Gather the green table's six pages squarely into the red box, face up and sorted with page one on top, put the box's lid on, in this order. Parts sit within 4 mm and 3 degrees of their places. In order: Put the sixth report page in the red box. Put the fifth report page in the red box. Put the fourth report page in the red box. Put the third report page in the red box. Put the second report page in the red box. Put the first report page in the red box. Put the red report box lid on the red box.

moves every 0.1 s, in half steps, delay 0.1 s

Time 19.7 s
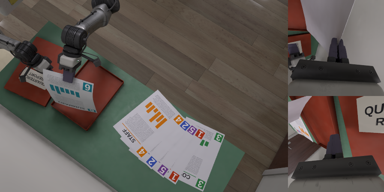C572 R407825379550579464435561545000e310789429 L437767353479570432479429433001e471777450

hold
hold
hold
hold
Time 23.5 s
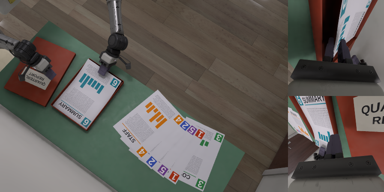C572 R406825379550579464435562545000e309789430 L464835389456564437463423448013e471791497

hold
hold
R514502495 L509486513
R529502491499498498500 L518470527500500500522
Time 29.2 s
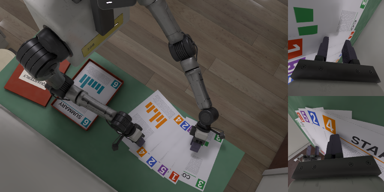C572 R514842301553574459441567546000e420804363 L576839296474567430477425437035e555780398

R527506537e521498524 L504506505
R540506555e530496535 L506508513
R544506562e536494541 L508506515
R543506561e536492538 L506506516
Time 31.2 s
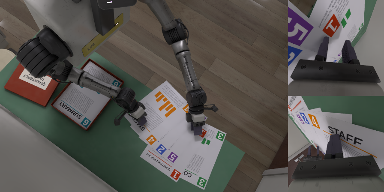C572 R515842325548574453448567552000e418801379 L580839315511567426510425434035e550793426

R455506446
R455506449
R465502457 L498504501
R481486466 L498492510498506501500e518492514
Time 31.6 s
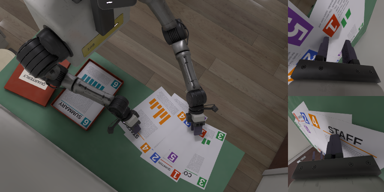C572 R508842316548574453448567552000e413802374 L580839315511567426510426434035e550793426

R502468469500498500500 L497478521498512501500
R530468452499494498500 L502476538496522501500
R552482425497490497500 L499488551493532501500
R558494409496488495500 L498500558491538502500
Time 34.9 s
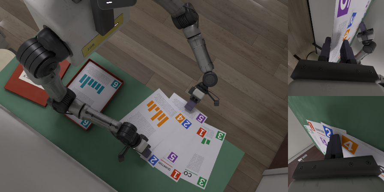C572 R522842289556570456444571543000e423805346 L572844347448553433467415459022e561786443

hold
hold
hold
hold
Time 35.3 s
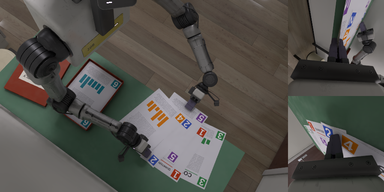C572 R522842289556570456444571543000e423805346 L572844347448553433467415459001e561786443

L501498504
L514488519
L530476540e522480534
L548464561
L555458572
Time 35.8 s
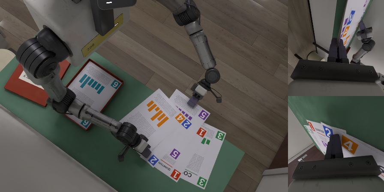C572 R522842289556570456445571543000e423805346 L576840352448553433467415459001e563784447

L556452573501500502500
L553446570503502500500
L552434566503500497500
L547424560506500495500
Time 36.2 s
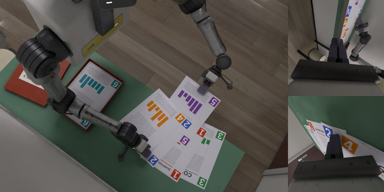C572 R522842289556570456445571543000e423805346 L588830366448554434467416458001e568777458

L539412554509500495500
L533402543510500494500
L526394533511500491500e531428547
L517390522511502491500e530428537
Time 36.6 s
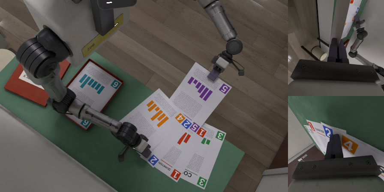C572 R522842289556570456444571543000e423805346 L596811376451560437463420452001e574765470

L505388506510502494500e527436524
R497500503 L494390490507500496500
R487478509 L478394472
R473454518 L465400457502500499500
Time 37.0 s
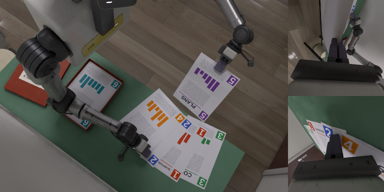C572 R521842289556571456444571543000e423805346 L596788377454566441459425448001e579752476

R451434529501502502500 L451412444502500499500
R432432541e440496534 L442426434
R417448554503504503500e425492545 L432444429500498500500
R407470560505506506500e419486553 L424458426500496500500
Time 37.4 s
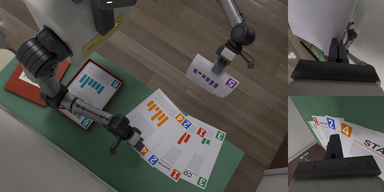C572 R509828298554572456444570545000e410804354 L584770363455567441459426447001e584750468

R401486563507506508500e415476561 L417476424500494500500
R399492564505506506500e412468566 L414490423502492499500
R399494564505506506500e410462568 L412498423503492500500
R401496563505506506500e413456565 L410500425503494500500
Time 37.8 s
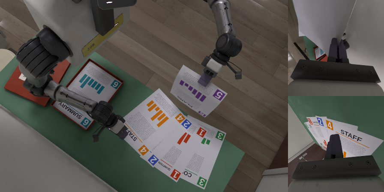C572 R491826309550575457443566550000e397800363 L569767349458568440461427445001e586753459

R417496554505504506500e427454556 L412500423502494499500
R435496541502504506500e443460544 L413500425502494499500
R464498523 L414500423500492500500
R487500509 L414502423500492500500
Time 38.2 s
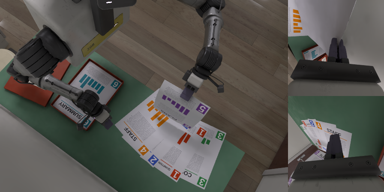C572 R475825320545579458442562553000e382791375 L551767334461569439463427442001e585760441

R500500500 L413500422502492499500
L413498422502494499500
L413500425502494499500
L411500426502492499500
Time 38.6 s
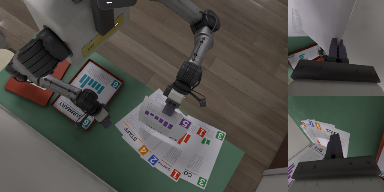C572 R474825320545579458442562553000e380790377 L532767318464569437466428440001e579765419

L411500426502492499500
L413500425502494499500e447504400
L414500423502494499500e443498404
L414500426502492499500e439496410
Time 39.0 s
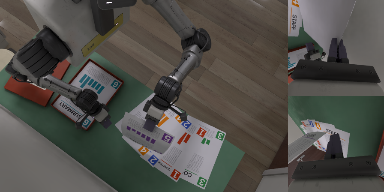C572 R474825320545579458442562553000e380790377 L514767303468570437468429438001e569768399

L426500437
L442500452501496502500
L469500474
L489500491500498500500
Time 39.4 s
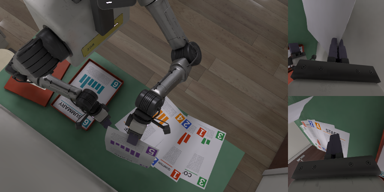C572 R474825320545579458442562553000e380790377 L500767291470571436470429436001e557767383

hold
hold
hold
B497500501
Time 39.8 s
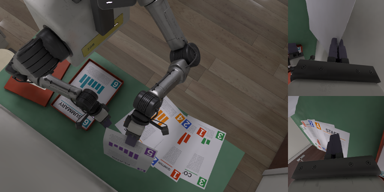C572 R474825320545579458442562553000e380790376 L499767290470571436470429436001e556767382

B490499502
B479497504
B468496506
B458495508
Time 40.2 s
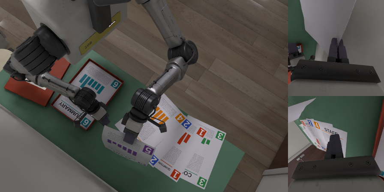C572 R471825323545579458442562553000e377790378 L496767294471571435471429436001e553767384

B450493510
B443493511
B437493512
B432493513
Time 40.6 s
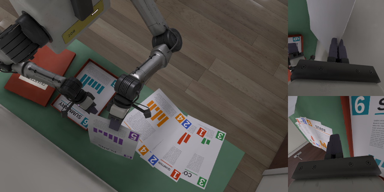C572 R455825336546579459440562551000e362790388 L482767307473570435473429435001e537767398

B429493514
B428494514
B428495514
B431496514
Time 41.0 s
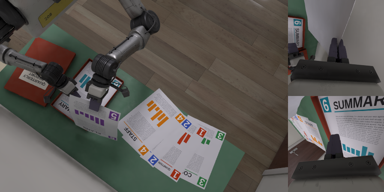C572 R435825354548579461438562549000e340790401 L462767326475571434475429434001e514767419

B435496513
B440497512
B447498511
B455499509
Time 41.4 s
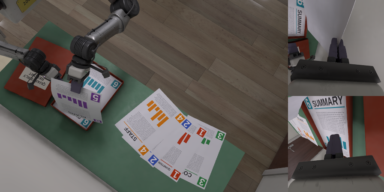C572 R415825370549579463436562546000e318790414 L444767343478571433478429433001e492767438

B464500507
B474500505
B485499503
hold
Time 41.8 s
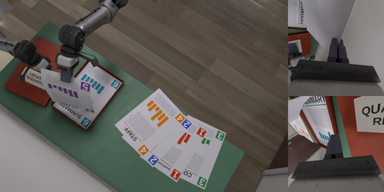C572 R406825379550579464436562545000e306790422 L435767353479571432479429433001e480767450

hold
hold
hold
hold
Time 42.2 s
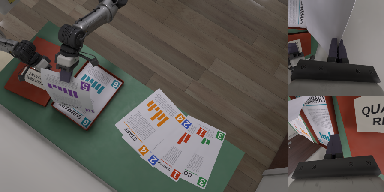C572 R406825379550579464436562545000e305790422 L435767353479571432479429433001e479767450

hold
hold
hold
hold
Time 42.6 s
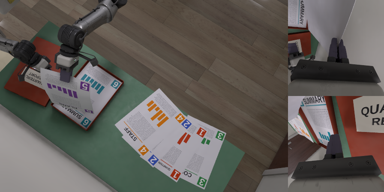C572 R406825379550579464436562545000e305790422 L435767353479571432479429433001e478767450

hold
L501524502
L501546504
L505560509500502500500
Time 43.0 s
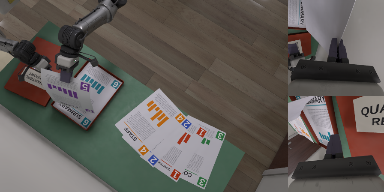C572 R406825379550579464436562545000e305790422 L435770353479571432479429432001e478768451

L510554515500508500500
L525542529500522500500
L541532544500532500500
L557536556501536502500
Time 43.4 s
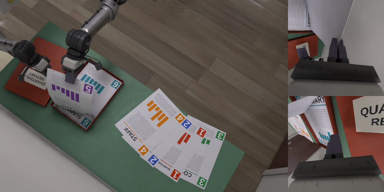C572 R405825379550579464436562545000e305790422 L438780357472570435472429435001e479772458

L564546564501534502500e547488575
L562558568500522500500e537498582
L556568570500512500500
L546582568500504500500
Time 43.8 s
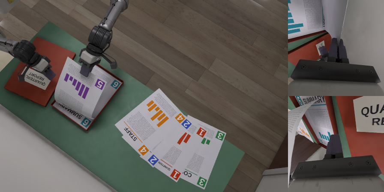C572 R406825379550579464436562545000e305790422 L451790370460570441461429442001e488771473

L541590562
L533596553498500501500
L530600543497500503500
L523596533494500502500
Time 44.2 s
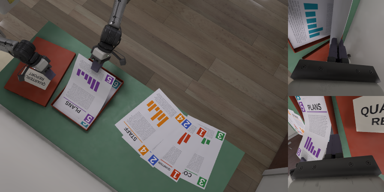C572 R406825379550579464436562545000e305790422 L459808382458569441461428443001e488775489

L517586525494500502500
L512576516
L508570512497500503500
L505566509497500503500
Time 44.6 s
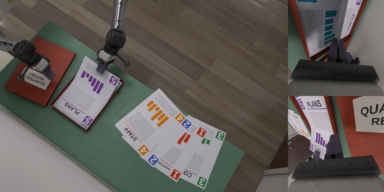C572 R406825379550579464436562545000e305790422 L462826387457566439462425446001e483781496

L504556507496500501512e483514499
L503534503e492506499
L503512500498500501500e497500500
hold
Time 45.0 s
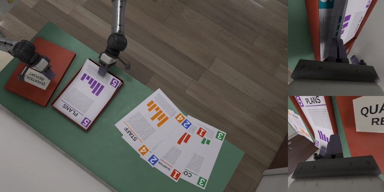C572 R406825379550579464436562545000e305790422 L463835388456564437463423447001e480784496

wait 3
L500500500
hold
hold
R515502505 L509486513
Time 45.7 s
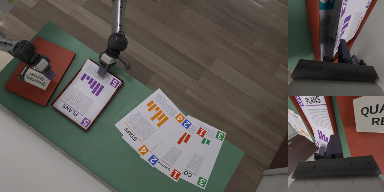C572 R406825379550579464436562545000e305790422 L463835388456564437463423447013e480784496

R535504512499500498500 L518472527
R558506521 L530460540
R571508526499500496500 L538458544500498500522
R578510525e570526519 L556462531502492499500
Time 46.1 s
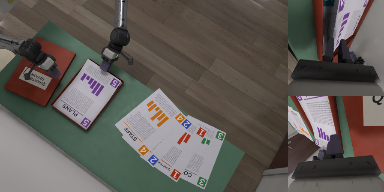C572 R414826381551578463436563545000e311793425 L467829394456564437463423447013e483781501

R579510527497500497500e571524517 L581472514502486499500
R582508527497500497500 L601488491502480499500
R580508528499500496500 L611500478502476499500
R578510528499500496500 L608506469502474499500
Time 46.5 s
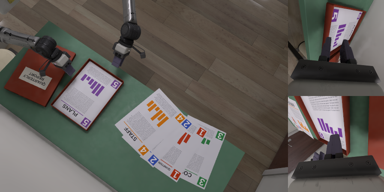C572 R430828387553576462438565544000e326798429 L484825395464565433469424443030e487777505

R572510525497500497500 L606506469502474499500
R561506521e553508506 L590508475504478499500
R546504516499500498500e538506501 L572504482503482497500
R524504506e518502500 L538504488502490499500
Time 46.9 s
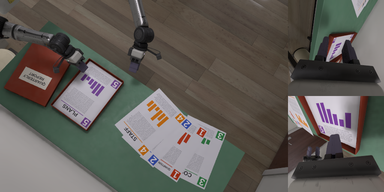C572 R445830391554575461439567543000e340800432 L505826390476567430478426437035e489775497

Re507500502 L513502497
R498500501
hold
hold
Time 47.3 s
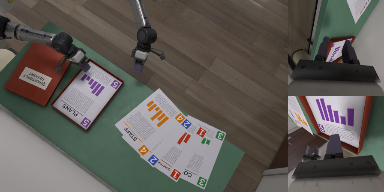C572 R446830392554574461439567543000e343800433 L508826389478567429480426436035e489775495

Re494506481
Re491508468
hold
hold
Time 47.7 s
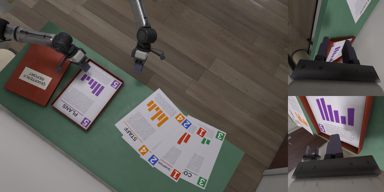C572 R446830392554574461439567543000e341801429 L508826388478567429480426436035e489775495

hold
hold
hold
hold
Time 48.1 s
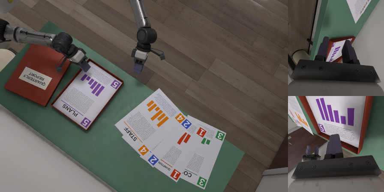C572 R446830392554574461439567543000e341801429 L508826389478567429480426436035e489775495

B505500498
B514500495
B525500490
B536501485
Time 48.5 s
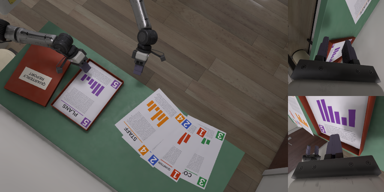C572 R448830390554574461440567544000e343801428 L509827386477567429479426436035e491775493

B547501481
B556501477
B562503475
B567505473
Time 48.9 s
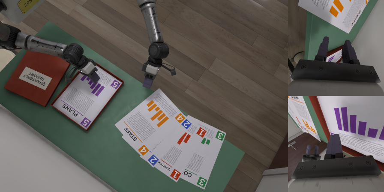C572 R461830374552574458442567547000e356801419 L522826367473567431476426438035e507775477

B570505472
B570506471
B568508472
B565510473
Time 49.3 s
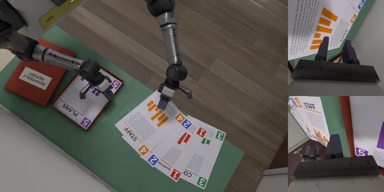C572 R479830352548574453446567551000e377801406 L539826340468567433471426440035e533775452

B559510476
B552509478
B543508482
B532507486
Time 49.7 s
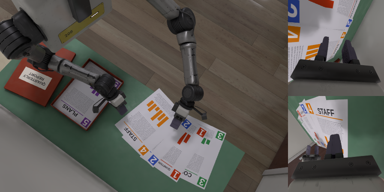C572 R493830335545574450450567555000e397801394 L553826318463567435467426442035e555775429

B521505491
B510502496
hold
hold
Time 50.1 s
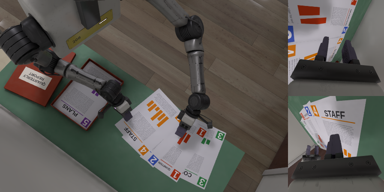C572 R498830329544574449451567556000e404801390 L557826311462567436465426443035e564775420

hold
hold
hold
hold
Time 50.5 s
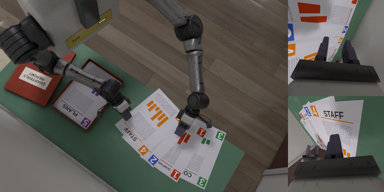C572 R498830330544574449451567556000e404801390 L556826312462567436465426443035e563775420

hold
hold
R502522496 L500522497
R503544492 L500544494
